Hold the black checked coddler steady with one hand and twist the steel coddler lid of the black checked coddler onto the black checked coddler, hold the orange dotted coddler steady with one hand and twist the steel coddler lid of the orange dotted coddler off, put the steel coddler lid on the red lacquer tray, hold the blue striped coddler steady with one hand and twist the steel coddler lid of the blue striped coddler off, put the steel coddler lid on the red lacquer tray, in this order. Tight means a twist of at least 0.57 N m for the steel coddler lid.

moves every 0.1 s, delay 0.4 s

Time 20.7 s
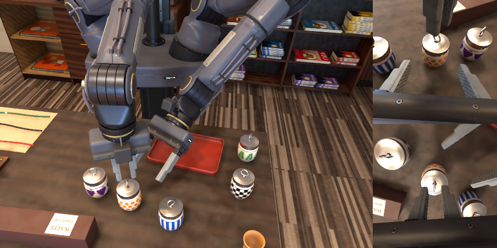C539 R469628351500600500597500526020e472547426 L476636359448556435422500563074e555549420

R499503501 L496504495500500500460
L498500498500500500460
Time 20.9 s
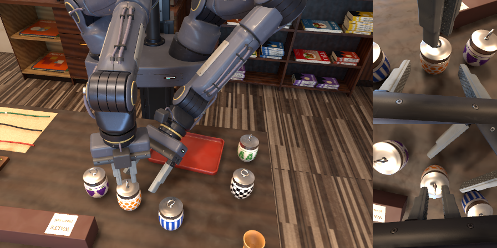C539 R469632351500600501598500520020e473549425 L471642353448556435422500563074e551553417

L499499500500500500460
hold
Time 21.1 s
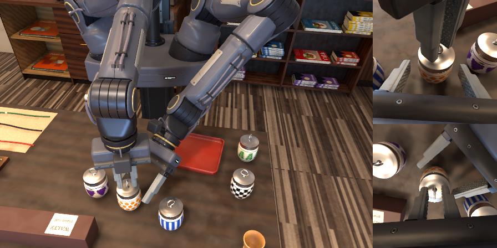C539 R469634351500600500598500520020e473550425 L469644351448556436422500563074e549556415

L499499501500500500460
L499499501500500500460
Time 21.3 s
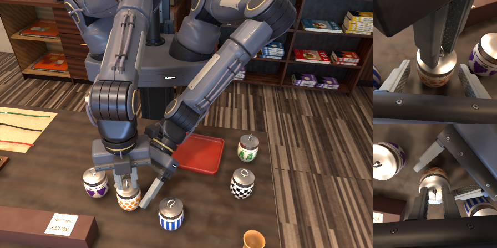C539 R469635351500600500598500520020e473550425 L469644350448556436422500563074e549556415

L499499501500500500490
L500499501500500500490
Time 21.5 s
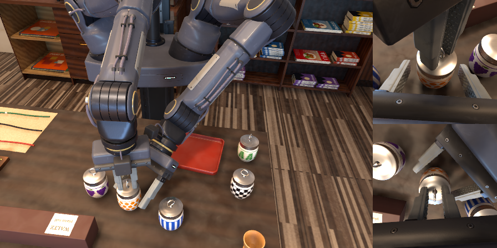C539 R469635351500600500598500520020e473550425 L469644350448556436422500563062e548556415

L500499501500500500490
hold
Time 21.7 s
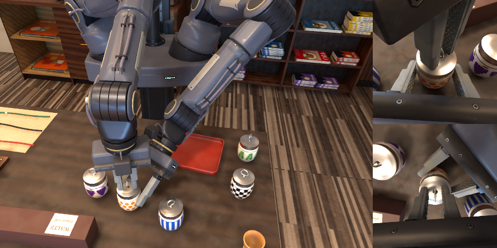C539 R469635351500600500598500520020e473550425 L469644350448556436422500563054e548556415

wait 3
R500500501 L499499501
R500501501499500500480
R499504501500500500500 L499500501
R499508502
R499513502501500500500 L498501500
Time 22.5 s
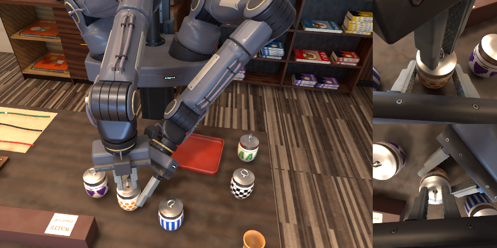C539 R469635351500600500598500520020e473550425 L469644350448556436422500563054e548556415

R497517503502496501500
R499519503502476500500 L498501500500500500500
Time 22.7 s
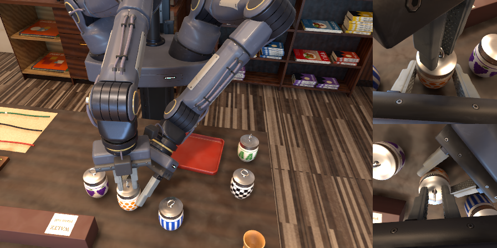C539 R469635351500600500598500520020e473550425 L469644350448556436422500563054e548556415

R499520503502453500500
R499520504502440500500e494504494
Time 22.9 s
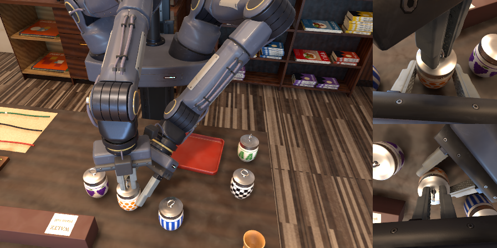C539 R469635351500600500598500520005e473551425 L469644350448556436422500563054e548557415

R499520504502435500500e494504494 L498502500
R498520504502435500500e493503493
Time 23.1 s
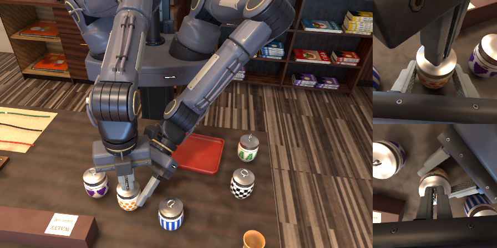C539 R469635350500600500592500540006e472550424 L469644350449556435421500561054e548557415

R498520504503436499500e492503494
R498519504503438499500e491502493
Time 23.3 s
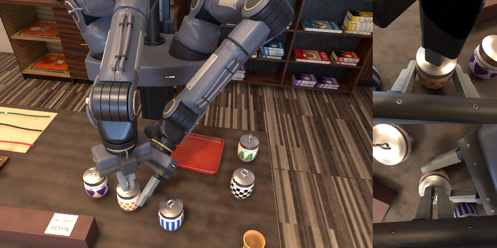C539 R469635350499600500574500567007e470549423 L469644350449556434421500561054e547557415

R499518504502438500500 L498501500
R499516504502437500500
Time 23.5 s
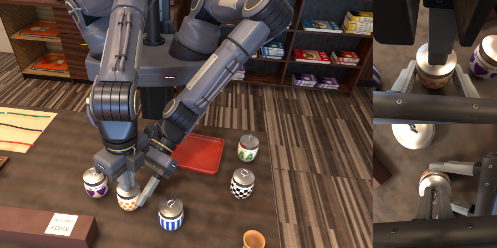C539 R469635350499600500536501593007e469548423 L469644350449556434421500561054e548557415

R499514503502439499500
R499511503501442499500 L499500501
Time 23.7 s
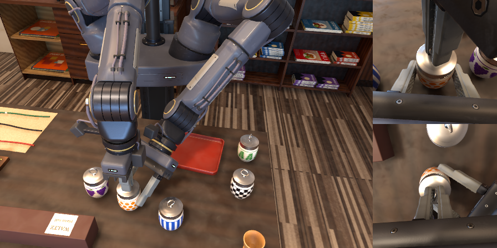C539 R469635350500600500481500598006e467546422 L469644350449556435421500562054e548557415

R499508503501446499500
R499506502500448500500
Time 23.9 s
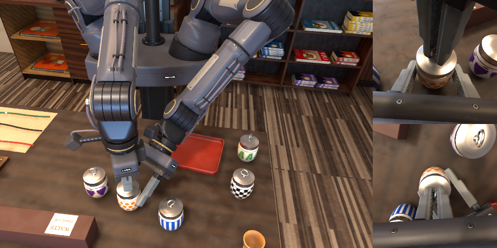C539 R469635350499600500440499580006e465544422 L469644350448556435422500562054e548557415

R499503502500448500500e492498497
R499501502500449500500 L499499502
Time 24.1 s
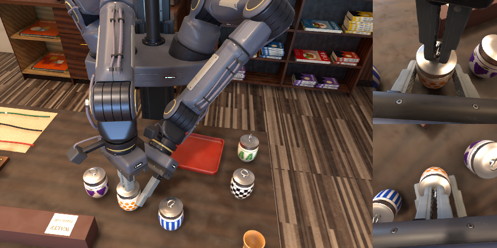C539 R469635350500600500419500559006e462543421 L469644350448556435422500562054e548557415

R499500502500448500500
R499500502500449500500
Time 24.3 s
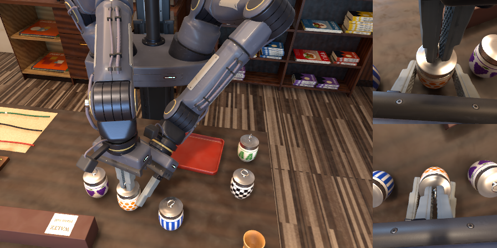C539 R469634350500600500403500525006e459541420 L469644350448556435422500562054e548557415

R499499502500452500500
R500494501500470500500
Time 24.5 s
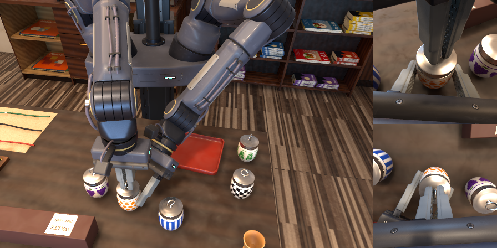C539 R469634350500600500401500489006e458540420 L469644350448556435422500562054e548557415

R500489501
R500490501
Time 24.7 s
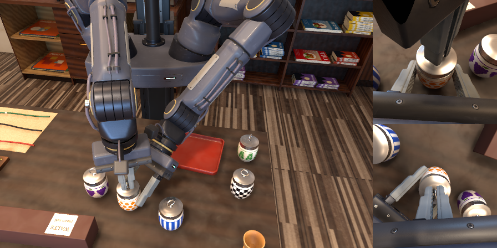C539 R469634351500600500412500453005e455539419 L469644350448556435422500563054e548556415

hold
hold
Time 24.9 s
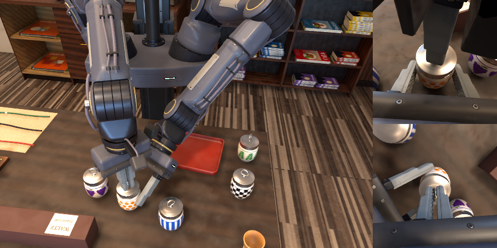C539 R469634351500600500426500433005e453538419 L469644350448556436422500563054e548556415

hold
hold
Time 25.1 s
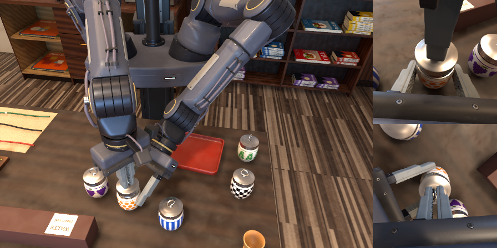C539 R469631351500600500427500431005e453537419 L469644350448556436422500563054e548556415

hold
R500500501
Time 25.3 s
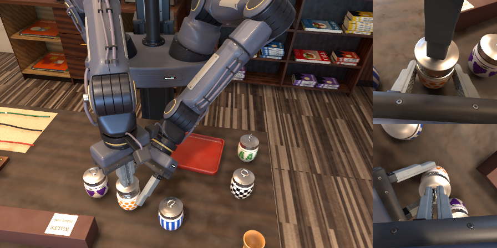C539 R469631351500600500427500432005e453537419 L469644350448556436422500563054e548556415

hold
hold
hold
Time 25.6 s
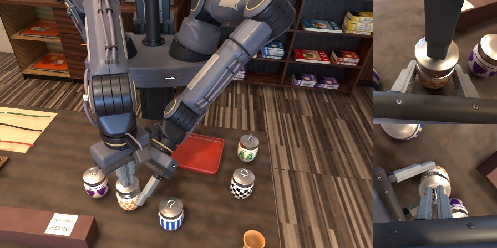C539 R469631351500600500427500432005e453537419 L469644350448556436422500563054e548556415

L500499501500500500521
hold
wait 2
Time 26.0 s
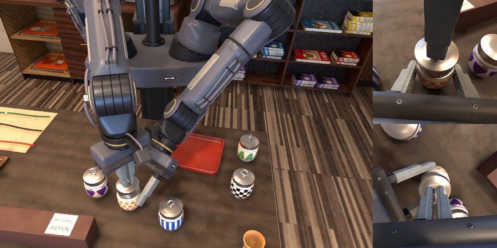C539 R470632351500600500427500432005e453537419 L469644350448556436422500563054e548556415

hold
hold
hold
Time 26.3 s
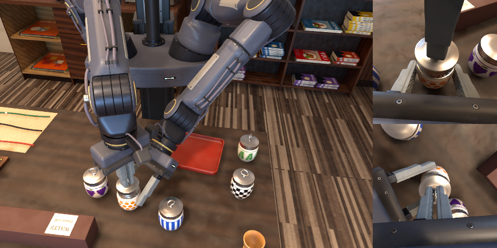C539 R470632351500600500427500432005e453537419 L469644350448556436422500563062e548556415

hold
hold
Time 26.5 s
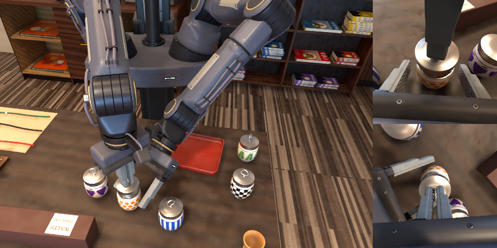C539 R470632351500600500427500432005e453537419 L469644350448556436422500563075e548556415

hold
L502497504
L506492510
L514485516
L522479522
R500495502 L534477517500498500500
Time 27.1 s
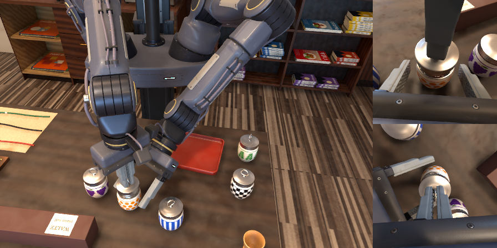C539 R470632351500600500427500432005e453537419 L469644350448556436422500563075e549556415

R500486503 L546479506500497500500
R504479510500506500500 L549486492500497500500
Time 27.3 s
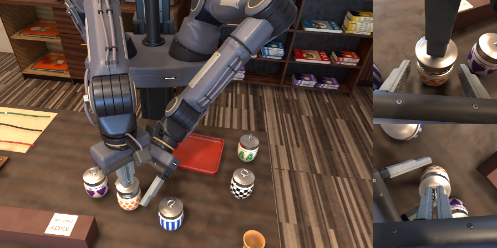C539 R469632351500600500427500432005e453537419 L470642353448556436422500563075e552553417

R511477523500516500500e512478520 L544493481500498500500
R518483538500527500500 L536498478500498500500
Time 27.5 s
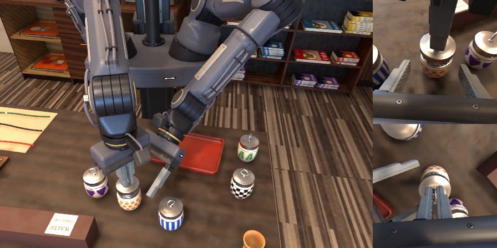C539 R470631351500600500427500432005e453537419 L476637357448556435422500563075e557547422

R523492548500535500500 L526500482
R525501555500540500500 L515501488
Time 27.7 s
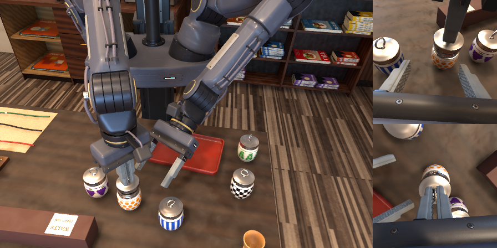C539 R470628351500600500426500432005e453534421 L487633357450556434420500560075e565545427

R526507556500541500500 L506500495
R525513556501542500500e531494538
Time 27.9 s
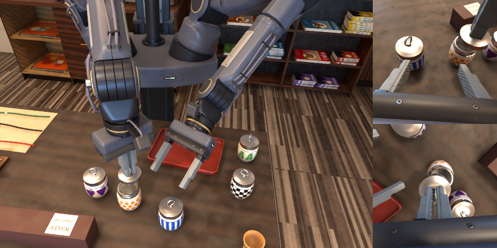C539 R474623359500600499414500449005e457528427 L497632351451556433419500559075e570547429

R524518554501542500500e533501537
R522525547500540500500
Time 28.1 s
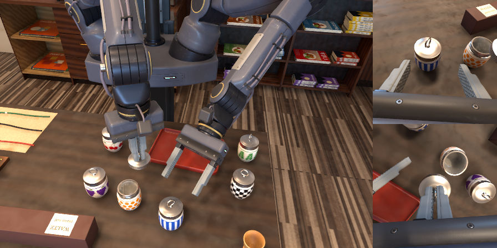C539 R478623367500600499405500468005e463523436 L500633348451556433419500559075e572550430

R518534539500538500500
R511537527500529499500
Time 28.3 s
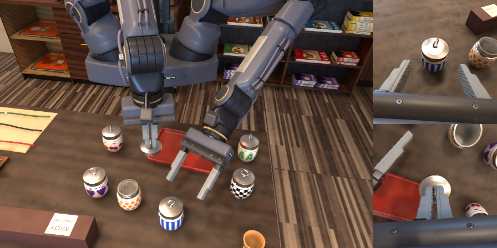C539 R484625379500600499400500498005e469521444 L501633348451556433419500559075e572550430

R505535514500516499500 L499499500
R501527506500507499500
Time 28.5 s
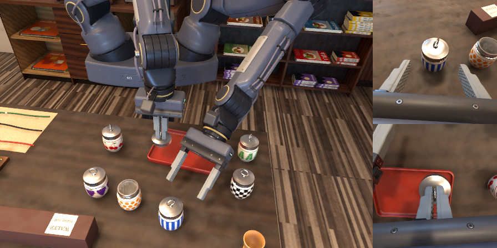C539 R489629390500600500404500528005e476522451 L501633348451556433419500559075e572550430

R500517502
R500508501
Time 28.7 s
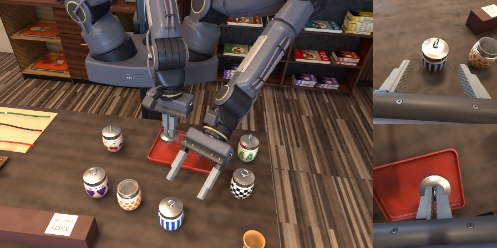C539 R493637397499600500414499552005e481526454 L501633348451556433419500559075e572550430

hold
R499501500
